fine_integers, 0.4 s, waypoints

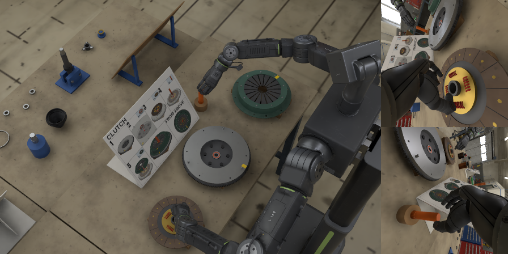R 626 -82 152, 47 13 -87, -26 97 0, 40, tips 13 13 104, 18 66 105, 3 65 105, -10 66 102, -23 68 91. L 396 443 80, 34 16 -93, -43 90 0, 28, tips 13 -12 90, 13 -67 92, 5 -37 62, -8 -34 56, -18 -33 50. Base. Camera -35 920 1752, 32 -43 -85, -82 -58 -2
62618,-8175,15216,-3460,26133,890,3968,1262,1325,10427,1764,6559,10540,338,6545,10509,-1048,6592,10230,-2267,6785,9149,39639,44265,7964,-6030,26975,1205,2790,1339,-1164,9030,1292,-6746,9157,526,-3682,6244,-847,-3390,5553,-1792,-3279,5014,0,0,0

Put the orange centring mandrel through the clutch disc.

64501,-7689,11830,-3414,26104,906,3983,1271,1324,10424,1762,6593,10509,338,6595,10483,-1048,6551,10224,-2263,6831,9159,41115,44720,4340,-6070,26954,1225,2788,1333,-1148,9021,1353,-6733,9131,519,-3684,6188,-848,-3391,5556,-1742,-3296,4948,-13,-21,-4
